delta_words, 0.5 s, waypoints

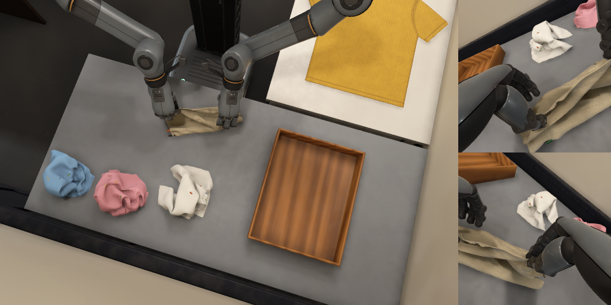R -175 1059 360, 17 98 7, 0 7 -100, 0, tips 16 40 123, 24 49 124, 6 48 125, -13 48 121. L -28 1097 359, -18 98 1, -3 -1 100, 36, tips 17 -21 123, 26 -74 125, 6 -74 124, -15 -74 121. Base. Camera 1165, 0 98 20, 100 0 0

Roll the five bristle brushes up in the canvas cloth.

Rt505525489i499484493m500492496r499501500 L left 1 down 18 away 4 cw 1 close 1t500500500i500500500m500502500r500500500 B500500500
